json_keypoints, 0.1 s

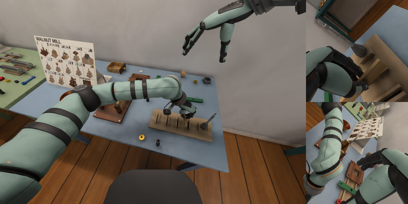R 439 -142 371, 0 0 -100, 41 91 0, 81, tips 13 -10 103, 18 89 104, 3 90 105. L 408 -158 79, 0 -1 -100, 13 99 -1, 1, tips 13 -32 104, 18 -47 104, 3 -45 102. Base. Head 0 43. Camera 164 -3 518, 60 0 -80, 0 -100 0
{"right": {"points": [438.8, -142.1, 491.0, 418.4, -187.9, 370.9, 460.1, -96.4, 371.0], "thumb": [12.7, -10.4, 103.3], "index": [17.8, 89.1, 104.2], "middle": [3.5, 89.7, 105.2]}, "left": {"points": [407.2, -156.7, 198.6, 409.0, -147.2, 78.6, 406.1, -168.3, 78.7], "thumb": [12.6, -32.2, 104.2], "index": [17.7, -46.7, 104.0], "middle": [3.4, -45.4, 102.3]}, "base": [0.0, 0.0, 0.000], "head": [0.000, 0.749]}

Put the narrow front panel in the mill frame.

{"right": {"points": [439.3, -140.4, 491.0, 418.7, -186.5, 371.1, 460.5, -95.0, 370.9], "thumb": [12.6, -10.3, 103.3], "index": [17.8, 89.0, 104.3], "middle": [3.4, 89.6, 105.3]}, "left": {"points": [429.4, -113.4, 225.1, 429.6, -104.3, 105.0, 430.0, -124.3, 105.2], "thumb": [12.6, -43.6, 99.7], "index": [17.9, -42.8, 102.9], "middle": [3.8, -41.4, 100.3]}, "base": [-0.1, 0.0, 0.000]}
